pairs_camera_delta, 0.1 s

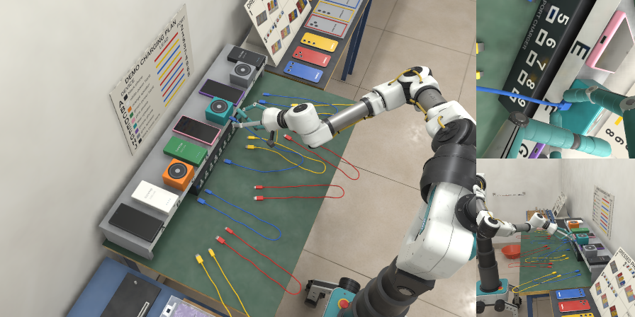R 0 -129 1602, -70 -1 71, -51 -69 -52, 46, tips 0 53 154, 15 8 199, -15 9 200. Base. Camera 1385, -1 -55 -83

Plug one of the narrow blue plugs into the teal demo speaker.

position x=+0 y=+0 z=+0 grip=-2 thumb thumb_x=+0 thumb_y=+0 thumb_z=+0 index index_x=-3 index_y=-1 index_z=-1 middle middle_x=+3 middle_y=-2 middle_z=-1 | base forward=+0 left=+0 turn_left=+0.0
